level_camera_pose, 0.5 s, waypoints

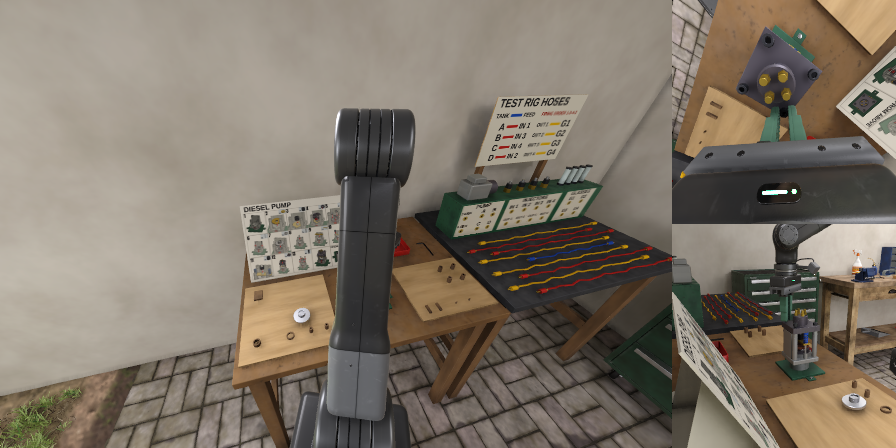R 144 536 599, 0 100 0, -80 0 60, 12. Base. Camera 700, 0 55 84, 100 0 0
R536634400500600500420500560012 B500500500

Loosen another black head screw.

R536634400500600500415500552027
